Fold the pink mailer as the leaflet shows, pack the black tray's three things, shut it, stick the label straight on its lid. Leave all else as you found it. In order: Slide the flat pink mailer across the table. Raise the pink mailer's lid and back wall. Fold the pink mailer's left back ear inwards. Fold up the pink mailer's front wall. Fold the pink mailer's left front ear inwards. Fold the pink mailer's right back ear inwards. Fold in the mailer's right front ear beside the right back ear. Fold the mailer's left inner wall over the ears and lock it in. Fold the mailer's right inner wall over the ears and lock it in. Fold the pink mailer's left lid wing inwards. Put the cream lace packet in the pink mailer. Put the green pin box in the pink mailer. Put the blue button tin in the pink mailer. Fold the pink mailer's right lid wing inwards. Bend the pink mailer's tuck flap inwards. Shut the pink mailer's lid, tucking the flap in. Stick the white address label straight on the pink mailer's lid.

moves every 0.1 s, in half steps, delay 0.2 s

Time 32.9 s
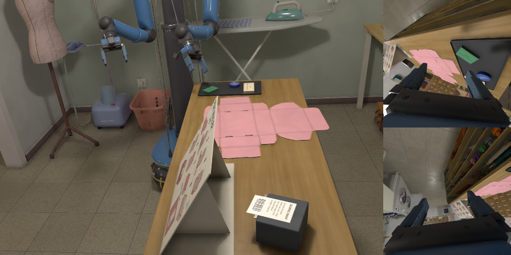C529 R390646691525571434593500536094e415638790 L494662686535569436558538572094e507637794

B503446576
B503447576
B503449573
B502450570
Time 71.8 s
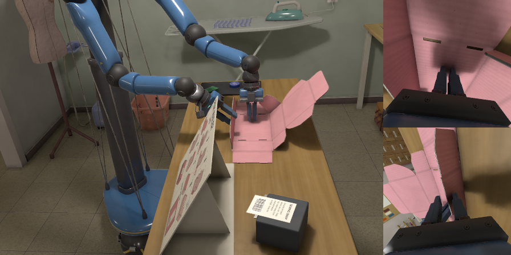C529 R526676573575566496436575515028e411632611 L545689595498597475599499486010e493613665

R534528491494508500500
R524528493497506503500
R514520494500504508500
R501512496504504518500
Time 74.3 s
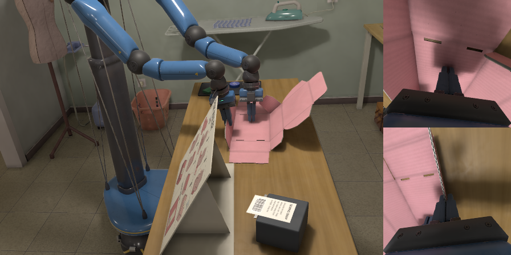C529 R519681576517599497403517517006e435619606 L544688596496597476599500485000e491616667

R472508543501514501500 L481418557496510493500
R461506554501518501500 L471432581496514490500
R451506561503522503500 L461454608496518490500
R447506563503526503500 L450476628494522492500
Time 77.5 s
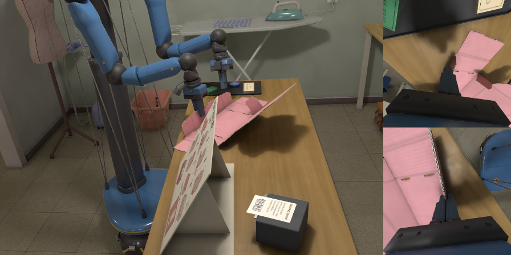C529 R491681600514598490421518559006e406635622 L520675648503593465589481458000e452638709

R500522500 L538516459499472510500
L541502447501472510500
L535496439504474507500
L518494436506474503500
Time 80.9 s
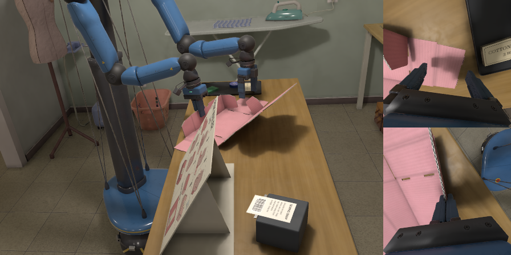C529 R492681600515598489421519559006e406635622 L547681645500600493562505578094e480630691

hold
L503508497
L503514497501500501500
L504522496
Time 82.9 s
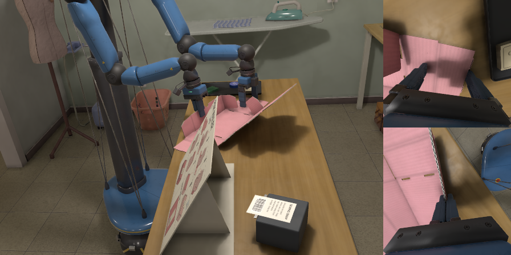C529 R491681600515598489421519559006e405635622 L547690641503600492562504578094e479630690

L493488493465498493500
L493484493465500507500
L496482493466500520500
L494480492466500526500
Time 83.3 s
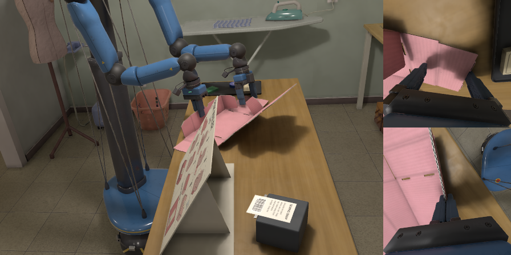C529 R491681600515598489421519559006e405635622 L547687641516593468562516577094e469635700

L494480492468500527500
L491476489471502527500
L487472485473502524500
L481464476479502521500
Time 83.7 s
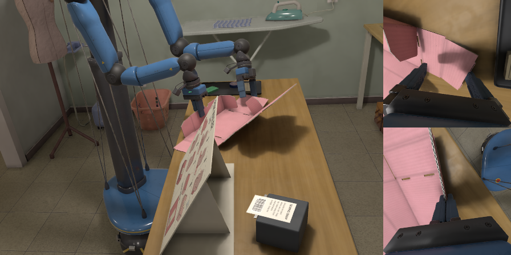C529 R491681599515598489421519559006e405635622 L547682641503585447557543571094e472635702

L474458469485502519496
L473452465490500513500
L477446466499498507478
L479444465509500503500
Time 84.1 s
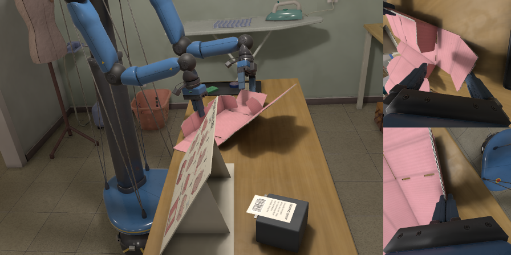C529 R491681600515598489422519559006e405635622 L544672637493577436551557564094e473634702

L476448462514504500471
L473454459520506497500
L471458458525506494492
L474460458528506491500
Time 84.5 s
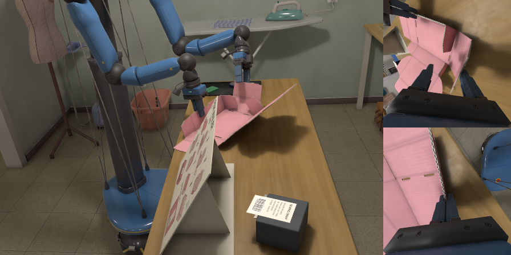C529 R491681600515598489422519559006e405635622 L538660630493582443551552568058e475633697

L477464461525506488500
L480476466523512486500
L484490473520522483500
L491506480518534481500
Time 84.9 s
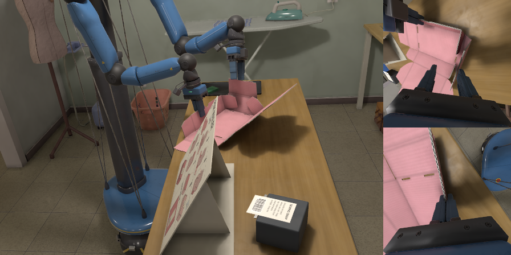C529 R492681600515598489421519559006e406635622 L532651621497592461558533574050e477631688

L496516484515540481500
L500518489511532486500
L501514493508522491500
L503508497504510496500
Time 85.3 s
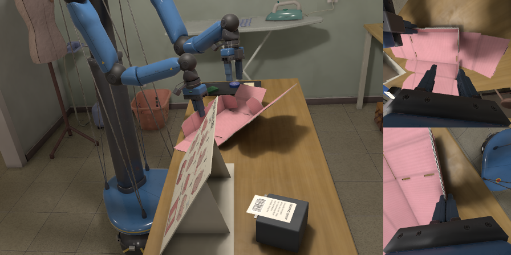C529 R492681600515598489421519559006e406635622 L529652617502596473579515560050e477629683

L503504497
L503502497500500500500
hold
L503502497500502500500
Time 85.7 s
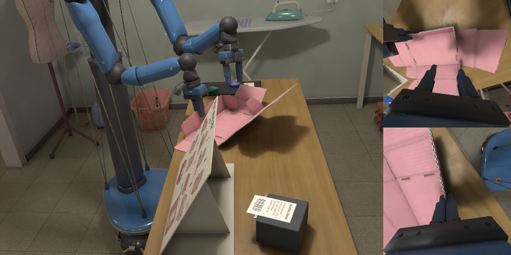C529 R492681600515598489421519559006e406635622 L529653617504597476583510555050e476629683

R499516501 L501506496501508499500
R500510503501500501500 L500510494501516496500
R502504513 L499516499501530493500
R502498527500500500500 L494520509503542491500
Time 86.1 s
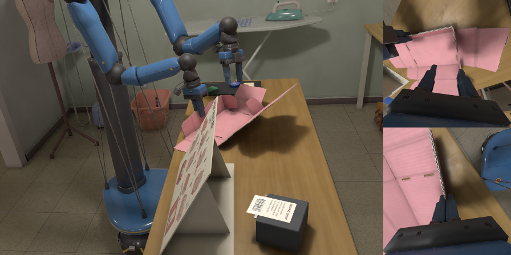C529 R492681600515598489422519559006e405635622 L529654616504597476587509549050e476629683

R499498547 L492522526504548490500
R500498562 L490522541503550489500
R501498568 L490522547503552489500
R500498565 L490522544503552489516
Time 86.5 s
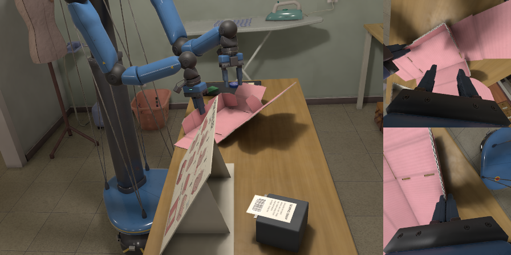C529 R492681609515598488422519559006e404636625 L528659621503597477599501516050e473632687

R500500548 L492526531507552490500
R502502533501498501516 L490528516511552494500
R500502517 L490528501513552498500
L491530492514550500500
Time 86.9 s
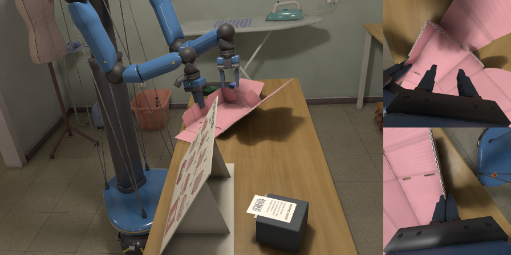C529 R492681620516598488422519559006e404636627 L525665628501598481597495476059e470633691

L491538489514544500500
R499496499500500500500 L493548490513538498500
R497482503 L496560496508524500500
R494466503 L499570499503512500500
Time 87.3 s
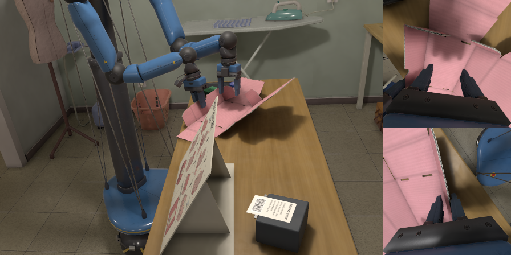C529 R492680621515598489421519559022e404636627 L524673626496600492583499444066e472632687

R493450496503500497500 L499564501
R490440485506500491478 L499550501500500500500
R488450458510502484500 L500538500
R490468431515502476500 L500528497
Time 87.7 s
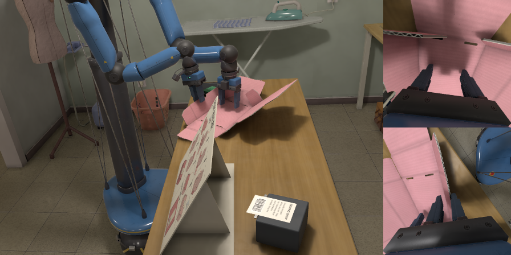C529 R490670620518598491422520559022e403636627 L523687626495600494580500440066e471632687

R491480410520502469500 L499520499
R496488401521504467500 L499516499
R509494397521506464500
R523498397518508462500
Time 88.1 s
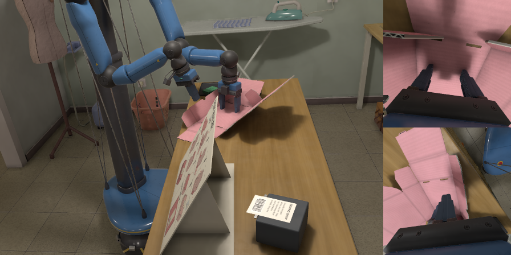C529 R488665602539592504428527564000e395637623 L524690626496600494580500440066e471632687

R535502399517510463500 L499516501
R543506405514510466500
R553508420510508473500
R562510434506506483500
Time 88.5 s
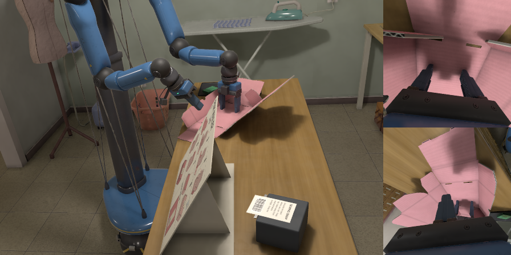C529 R495665580563577513442536573000e395637617 L524690626496600495580500440066e471632687

R567514446500504492500
R570518454
R570518460
R566514464499502499500
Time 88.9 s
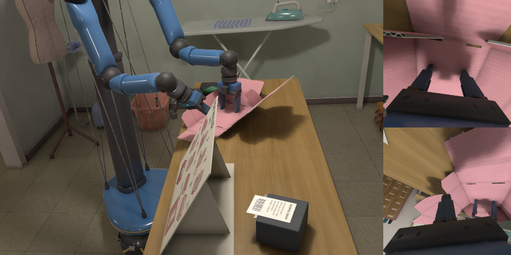C529 R507667568570570512447539575000e402635611 L524690626496600495580500440066e471632687

R552512473
R534510483
R517504494499500501500
R508502500
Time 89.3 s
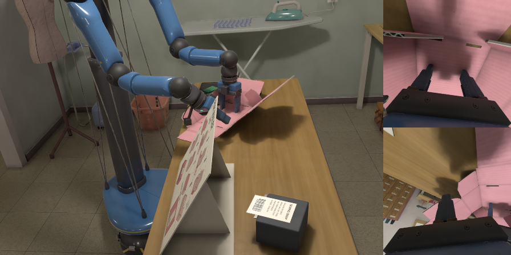C529 R519670561571570511449540576000e414628602 L524690626496600495580500440066e471632687

hold
R503502500
hold
hold
R501500499
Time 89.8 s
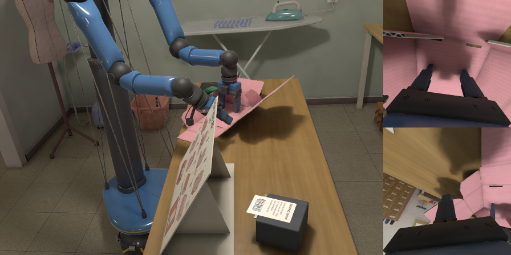C529 R520670561571570511448541575000e415628602 L524690626496600495580500440066e471632687

R499498501
hold
R501502501
hold
hold
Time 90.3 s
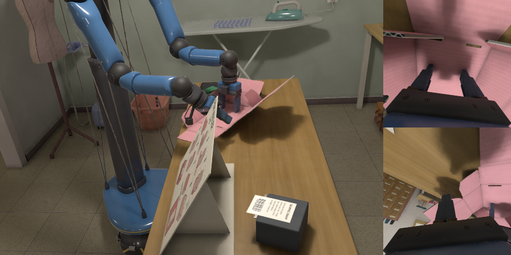C529 R519669561571570511448541575000e414628602 L524690626496600495580500440066e471632687

R507510499500498500500 L497518500
R511522497 L497522500
R510542501501498501500 L497526500
R503556506501498501500 L499530501
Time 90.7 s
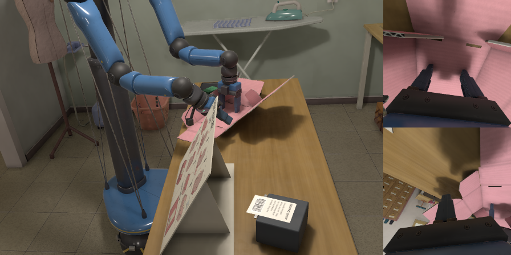C529 R520671561571570511448541575000e415628602 L524690626496600495580500440066e471632687

R490548513 L499534501
R479530524
R471506536 L499536501
R465494550499498504500
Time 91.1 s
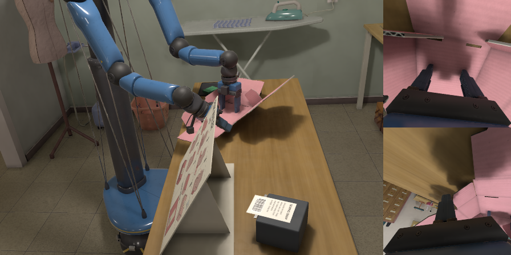C529 R518679564571569512448541575000e413629604 L524690626497600495580500440066e472632686

R468498564496498510500
R482504572493498513500
R506508576487496516500
R529512576482496521500
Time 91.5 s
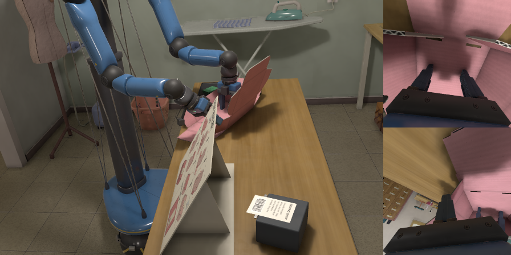C529 R509674574569572506448544573000e403635613 L524690626498600496580500441066e472632686

R546520565479498521500
R557522550480498517500 L496536499
R558532538482498516500
R557538528483498514500
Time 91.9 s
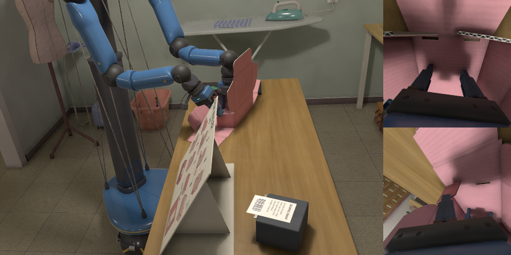C529 R515675588559581495440547565000e407634618 L524690625497600495581500442066e472632686

R544546518489500511500
R530550507493500510500
R511546500497498511500
R497538500
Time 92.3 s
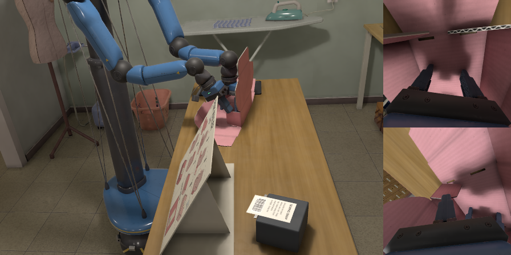C529 R523675594555583486438551560000e415631619 L524690625497600495580499440066e472631685

R479524502504498513500
R458506509506498514500
R445480510509498514500
R439454508511496511500
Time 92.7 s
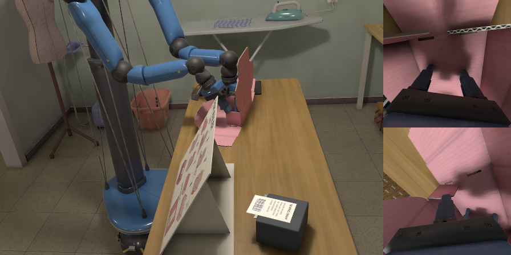C529 R519676594551585487435547560000e414632619 L524690625496600495580500440066e472632686

R422458502514496511500
R408468496514496511500
R400484497513496510500
R397498499513496510500
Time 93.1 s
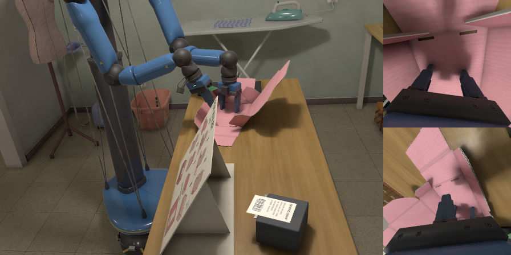C529 R500666596544590497430536561000e402636620 L524690625496600495580500440066e472632686

R402508508511498508500
R412514515509498508500
R422516522506498508500
R434518525504498507500
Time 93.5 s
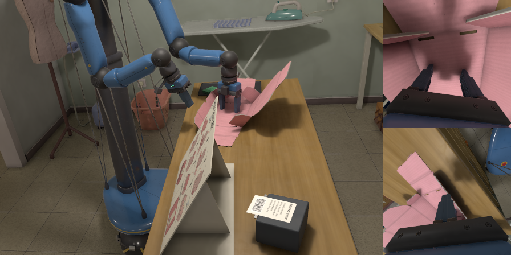C529 R477667597539592505427528562000e386638625 L524690625497600495580500440066e472632686

R453516522504498504500
R473512513
R490508504501500504500
hold
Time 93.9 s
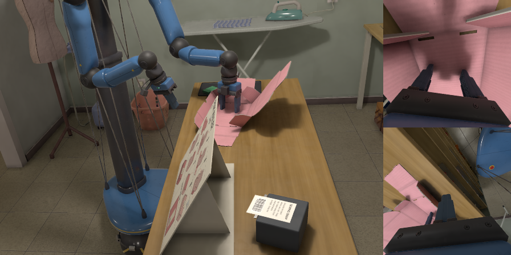C529 R465669602536593507425524562000e375638630 L524690625497600495580500440066e472632686

R507502499
hold
hold
hold
R507504496
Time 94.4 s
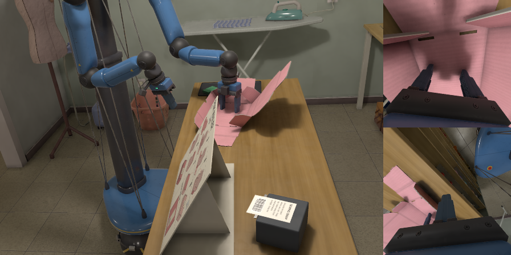C529 R464670602535593508425523562000e375638630 L524690625497600495580500440066e472632686

R510504496
hold
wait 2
R513502487500494500500
R524502476500488500500
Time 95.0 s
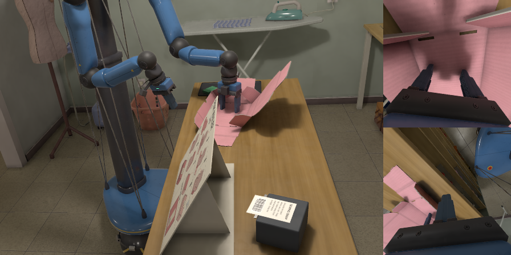C529 R465670602535593508425523562000e376638630 L524690625497600495580500440066e472632686

R538504459500478500500
R548506446500470500500 L499538504
R550512446501470501500
R546524453501474501500
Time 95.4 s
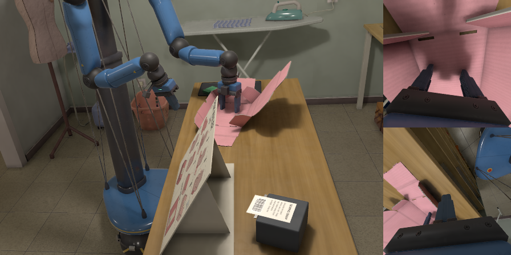C529 R470670596534593512418524552000e386638624 L524690625497600495580500440066e472632686

R539542469500482500500
R534556486499492501500
R538548493499498501500
R549528490
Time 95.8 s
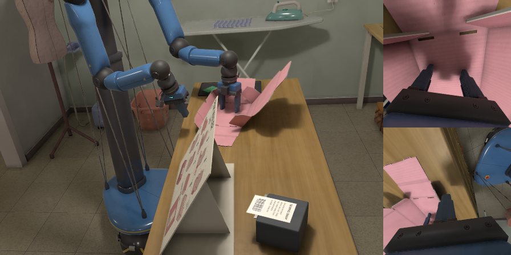C529 R478676588532593518410523537000e395637619 L524690625497600495580500440066e472632686

R559508485
R566492487
R568484497496500501500
R565480511493500501500
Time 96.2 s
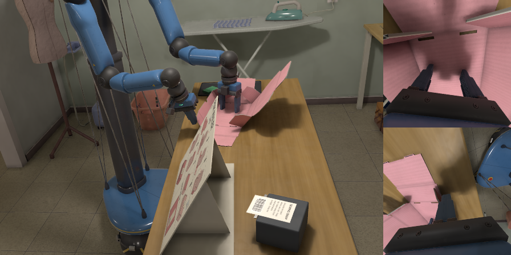C529 R487681587531593518410523537000e401635616 L524690625497600495580500440066e472632686

R558482526492500503500
R547488541490500504500
R533498552487500504500
R520508559487500504500
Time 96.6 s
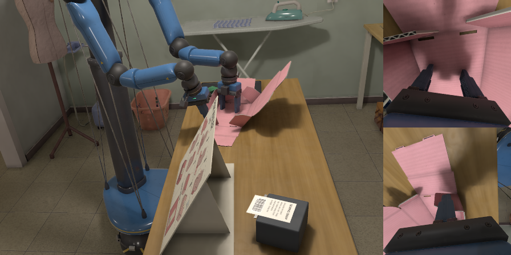C529 R499677589530594514410524536000e411632614 L524690625497600495580500440066e472632686

R508518558490500504500
R498522551493500504500
R495522537496500501500
R497518523499500501500
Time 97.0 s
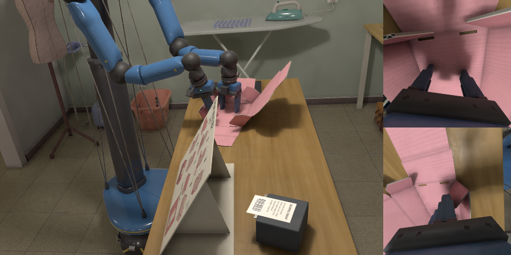C529 R503678603527596504409524533000e411633620 L524690625497600495580500440066e472632686

R506506503
R515494490
R527482479503500503500
R537472469504500504500
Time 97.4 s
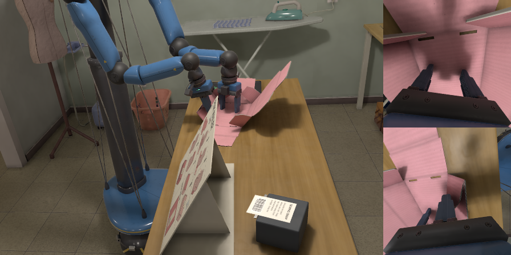C529 R502679607526596502409524533000e410633621 L524690625497600495580500440066e472632686

R544464459504500504500
R548458446507500504500
R548460432510500501500
R546468419513500496500
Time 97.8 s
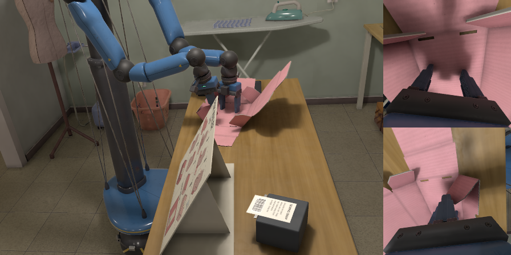C529 R509672600524597505408521533000e421628616 L524690625497600495580500440066e472632686

R542484412517500489500
R537500411518502484500
R536516421517504483500
R538524436514504483500
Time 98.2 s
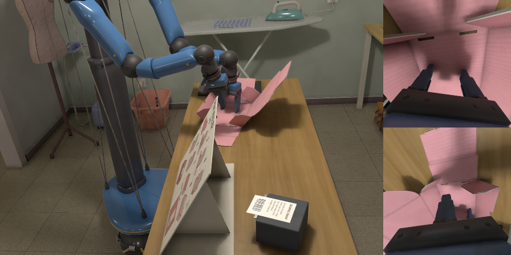C529 R517665583529594516409522536000e429621604 L524690625496600495580500440066e472632686

R532524456510504487500
R525518474507502493500
R517512489
hold
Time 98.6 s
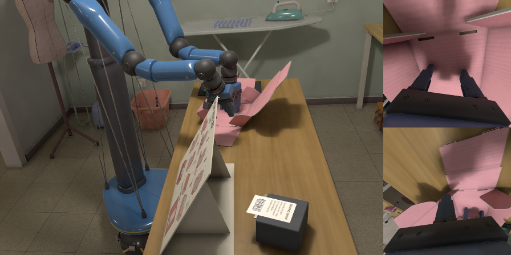C529 R524669571540589524413528541000e433616596 L524690625497600495580500440066e472632686

R506506497
R506506497
R506508497
R508518500500502497500
